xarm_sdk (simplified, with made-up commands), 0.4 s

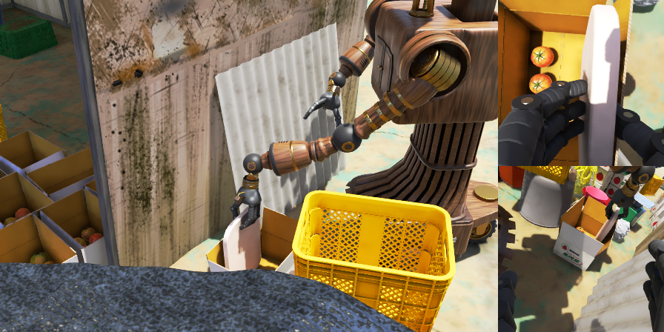R 294 -259 476, 38 83 -40, 89 -20 42, 126, tips 0 -75 145, 23 74 147, 0 74 147, -23 74 147. L 649 169 295, 17 28 -95, 80 -60 -3, 16, tips 0 32 145, 23 -2 146, 0 -1 146, -23 -1 146. Camera 681 1656 1539, -3 -83 -55, -100 5 -2
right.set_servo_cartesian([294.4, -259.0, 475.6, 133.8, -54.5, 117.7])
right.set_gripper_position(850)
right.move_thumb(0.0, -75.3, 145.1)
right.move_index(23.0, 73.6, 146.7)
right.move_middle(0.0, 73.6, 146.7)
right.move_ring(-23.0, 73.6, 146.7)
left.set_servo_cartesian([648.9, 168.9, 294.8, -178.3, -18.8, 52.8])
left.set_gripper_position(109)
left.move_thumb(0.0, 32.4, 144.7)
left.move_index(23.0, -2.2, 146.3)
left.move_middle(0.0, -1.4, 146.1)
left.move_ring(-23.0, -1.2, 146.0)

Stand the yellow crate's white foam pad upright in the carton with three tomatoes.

right.set_servo_cartesian([294.4, -259.1, 475.4, 133.8, -54.5, 117.7])
left.set_servo_cartesian([649.3, 168.9, 292.6, -178.3, -18.8, 52.8])
left.set_gripper_position(129)
left.move_thumb(0.0, 34.5, 144.6)
left.move_index(23.0, -4.0, 146.3)
left.move_middle(0.0, -3.5, 146.1)
left.move_ring(-23.0, -3.2, 145.9)
